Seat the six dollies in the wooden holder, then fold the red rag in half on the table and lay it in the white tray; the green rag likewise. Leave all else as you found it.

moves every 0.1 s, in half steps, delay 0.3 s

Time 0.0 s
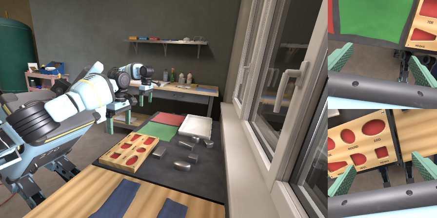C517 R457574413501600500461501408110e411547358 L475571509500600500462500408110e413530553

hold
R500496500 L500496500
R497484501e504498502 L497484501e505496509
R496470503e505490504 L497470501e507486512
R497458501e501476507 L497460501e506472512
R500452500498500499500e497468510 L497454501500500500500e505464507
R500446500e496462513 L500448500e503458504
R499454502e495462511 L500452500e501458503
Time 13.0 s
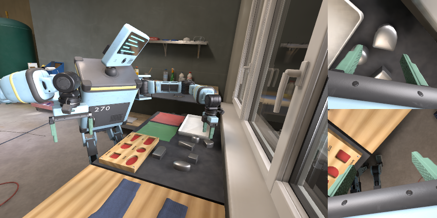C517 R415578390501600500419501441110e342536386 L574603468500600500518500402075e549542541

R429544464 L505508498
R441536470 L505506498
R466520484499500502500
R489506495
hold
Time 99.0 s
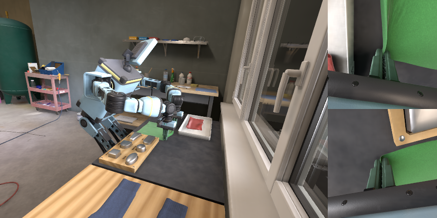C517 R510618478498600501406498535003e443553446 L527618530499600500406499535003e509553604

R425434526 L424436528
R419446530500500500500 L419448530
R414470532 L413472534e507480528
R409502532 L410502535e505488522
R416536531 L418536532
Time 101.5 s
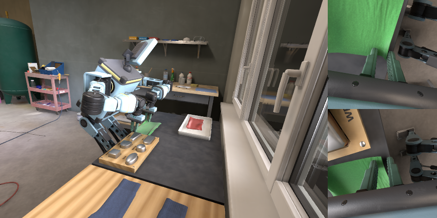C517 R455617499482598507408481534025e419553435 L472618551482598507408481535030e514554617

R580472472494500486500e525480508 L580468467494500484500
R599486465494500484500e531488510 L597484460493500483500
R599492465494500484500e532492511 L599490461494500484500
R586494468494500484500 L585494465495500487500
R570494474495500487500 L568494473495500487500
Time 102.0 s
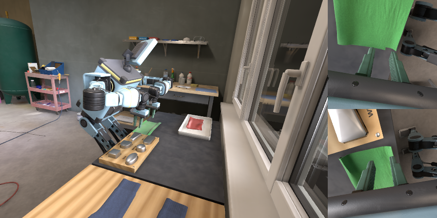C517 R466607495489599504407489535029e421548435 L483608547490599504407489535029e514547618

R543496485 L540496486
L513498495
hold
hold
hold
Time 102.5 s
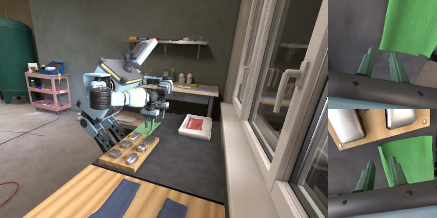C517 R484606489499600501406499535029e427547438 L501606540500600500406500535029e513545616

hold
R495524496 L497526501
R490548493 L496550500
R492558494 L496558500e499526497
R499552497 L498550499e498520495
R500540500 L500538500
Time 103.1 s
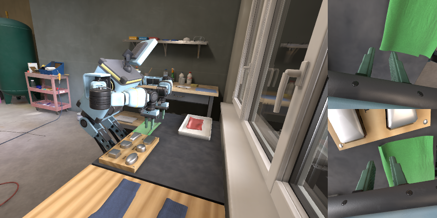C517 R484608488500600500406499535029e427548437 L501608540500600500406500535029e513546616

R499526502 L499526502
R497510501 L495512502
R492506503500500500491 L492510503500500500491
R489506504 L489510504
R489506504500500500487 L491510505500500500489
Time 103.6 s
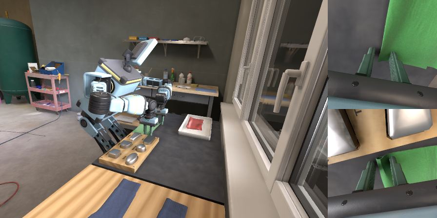C517 R483619488500600500406499535029e426553437 L500619540500600500406500535029e513551615

R489506504500500500500 L488510506500500500500
R488508503500500500494 L492510503498500499494
R490508502499500502494 L492510503500500500494
hold
R495508497
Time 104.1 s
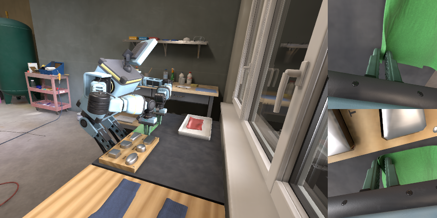C517 R481619488500600500406500535012e425553437 L498619541500600500406500535011e513551615

hold
hold
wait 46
R511476492497500496500 L508478497500500496500
R527442486494500488500e500472500 L524444492496500489500
R541414484493500483495e499460497 L540416486494500484500
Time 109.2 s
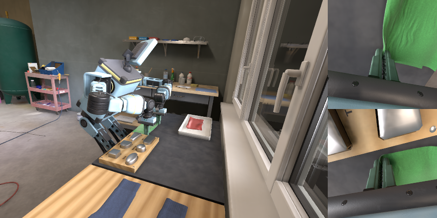C517 R480619489501600500406501535004e425553437 L497619541501600499406501535004e513551616

R547406489493500481500e509460504 L549408490493500481500
R561410498492500480500 L560410500492500479500
R574420511492500479500 L573416510492500479500
R585438527492498479500 L581436525492498479500
R592452540492498476500 L587450540492498479500e505470560
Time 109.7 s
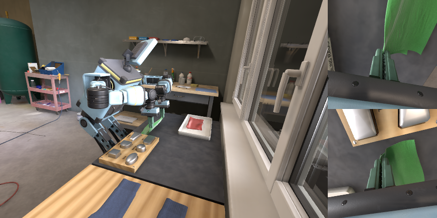C517 R492598486515599495407516534002e427544438 L508599539516599494408517534003e513538618

R597466548492498479500e573480542 L591464550492498479500e504474566
R597474553492498479500 L592474553492498479500
R597476553492498479500 L594476554492498479500
R596480550492496479500 L595478552492498479500
R600484541492496479500 L598482540492498479500
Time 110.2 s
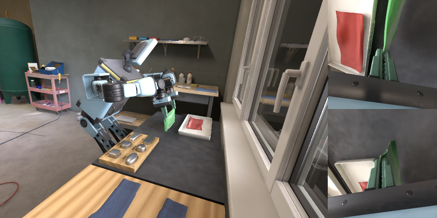C517 R516586497534593488412536531002e445539448 L532586550535593488412537531003e514531634

R606490529493498477500 L602488527492498479500
R611500509493500477500 L607496509492498479500e501508507
R611508491493500477500e536510541 L610504493492500479500
R609512477492498479500 L606510478494500480500
R606514469492498479500 L604514468494500480500
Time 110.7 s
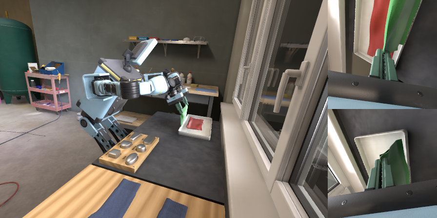C517 R544582506552584483420555527002e461539463 L560582559553583483421555526003e514533644

R603522465494500480500 L602518463494502480500
R604520463494500480500 L600516463492502479500
R592518466493500481500 L587512466493500481500
R573514473494500484500 L571510472494500486500e496518443
R542508482 L542506482495500491500e497510465
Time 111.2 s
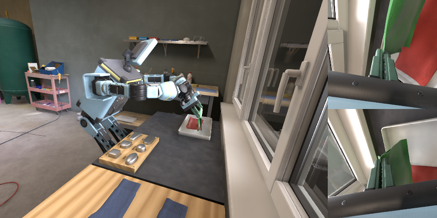C517 R570585500565573479431568523002e467543472 L586586553565573479431569523003e515539635

hold
hold
hold
R501502498501500498500
hold
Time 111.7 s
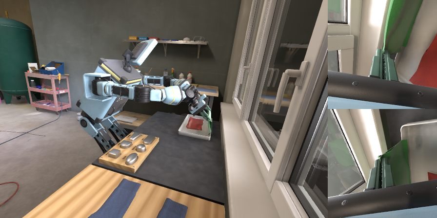C517 R583587495571567477437575520002e473548481 L598588548571566477437575520003e515544624

L501502498
hold
L499502497
hold
L500500500
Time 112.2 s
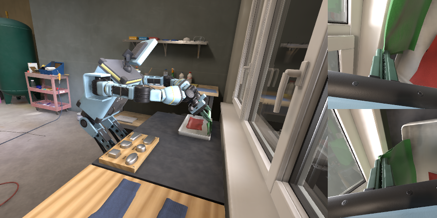C517 R583587495571566477437575521002e472548481 L598588548571566476437575520003e515544624

hold
hold
hold
hold
hold
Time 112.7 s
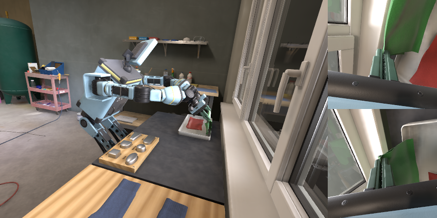C517 R583587495571566477437575521002e472548481 L598588548571566476437575520003e515544624

hold
hold
hold
hold
hold
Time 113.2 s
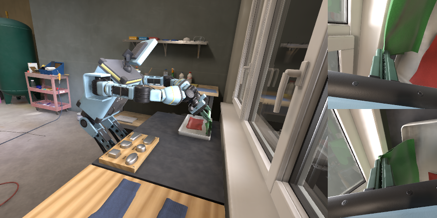C517 R583587495571566477437575521002e472548481 L598588548571566476437575520003e515544624

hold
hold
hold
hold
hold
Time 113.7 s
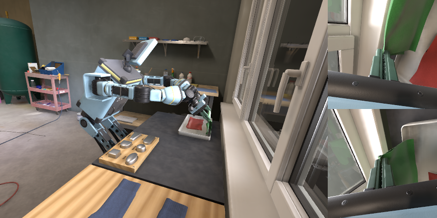C517 R583587495571566477437575521002e472548481 L598588548571566476437575520003e515544624

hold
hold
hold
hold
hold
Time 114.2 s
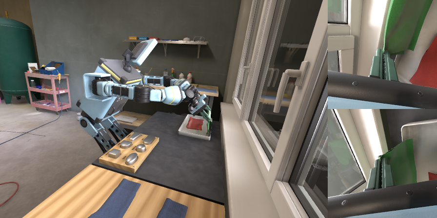C517 R583587495571566477437575521002e472548481 L598588548571566476437575520003e515544624

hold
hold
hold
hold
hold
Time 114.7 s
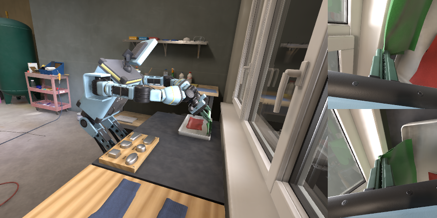C517 R583587495571566477437575521002e472548481 L598588548571566476437575520003e515544624

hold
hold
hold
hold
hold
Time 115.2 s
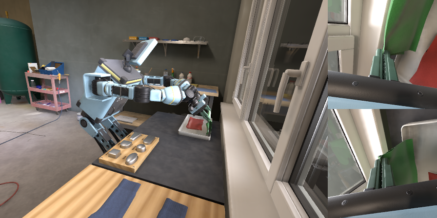C517 R583587495571566477437575521002e472548481 L598588548571566476437575520003e515544624

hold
R476524508502500510500 L476524508505500509500
R449548518506500520500 L450550516508500520500
R437562521508500526500 L437564521508500526500
R431564523509500527500 L431564523509500528500
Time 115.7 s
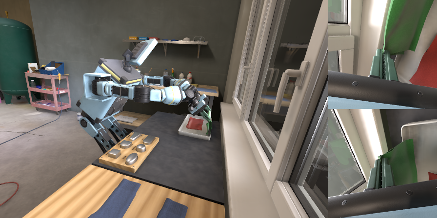C517 R583588495571567477437575521002e472548481 L598588548571566477437575521003e515544624

R430566522509500528500 L431568524509500528500
R431564523509500528500e490512484 L431566523509500527500e500512518
R437558521509500527500 L437560521509500527500e499512515
R445550518509500522500 L447550519507500523500e500512513
R466530510505500513500 L468532511505500513500
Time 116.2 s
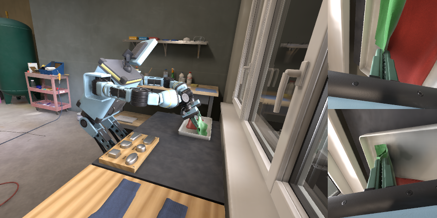C517 R563607502551584483420553526002e469552474 L578607555551584483420554527003e516548632

R489510504 L489510504
hold
hold
hold
hold
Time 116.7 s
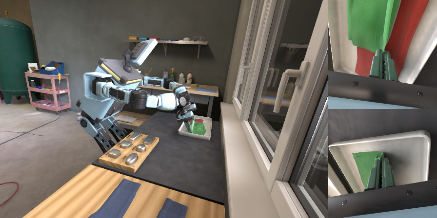C517 R556613504542590486415544528002e468554472 L571614557542590486415544528003e516550634

hold
L502498501
hold
L500498500
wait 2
R500500500501500503522 L500500500500500500521
hold
R500500500500500500500
hold
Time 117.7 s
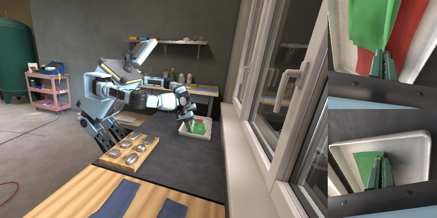C517 R556613504542590486414544528002e468554473 L571614557542590486415544528003e516549634

hold
hold
R492482503501500503536 L492482503500500504536
R476450508503500508500 L476450508502498510500
R453426515506500516500 L455428516506498516500
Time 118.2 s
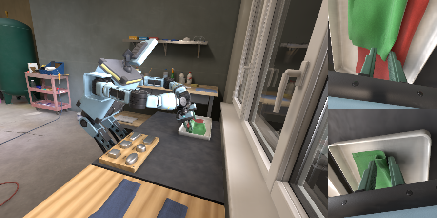C517 R556613504541590487414543528024e468554473 L571614557542590486415544528024e516549634

R430424522507500523500 L431426524509500522500
R415428526508500526500 L414432527509500527500e497456525
R408434529509500528500 L407434531509500528500e494454531
R413438529509500528500 L413438529509500527500
R423446525508500526500 L423448525508500524500
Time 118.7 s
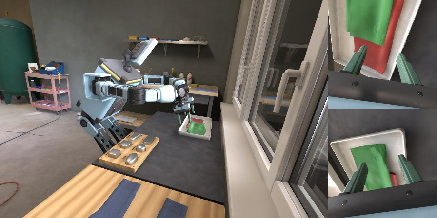C517 R544598508529595491410531530060e466547469 L559599561529595490410531530060e516542638

R446462516505500518500 L445464518507498519500
R474484508 L473484509
hold
hold
hold
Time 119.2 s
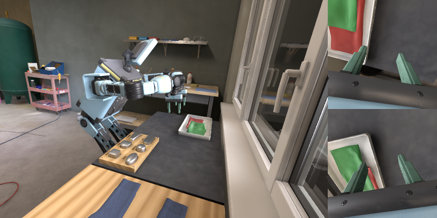C517 R525584514510599497405511531060e463539465 L540585567510599497405511531060e514534644

hold
hold
hold
hold
hold
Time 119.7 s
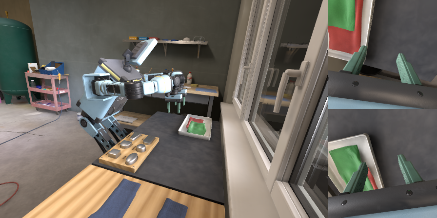C517 R525585514510599497405510531060e463539465 L540585567510599497405510531060e514533644

hold
hold
hold
hold
hold
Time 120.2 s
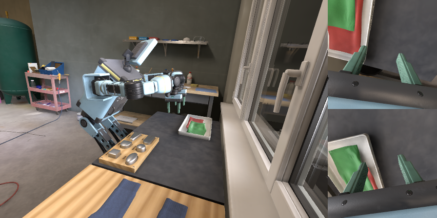C517 R525585514510599497405510531060e463539465 L540585567510599497405510531060e514534644

done
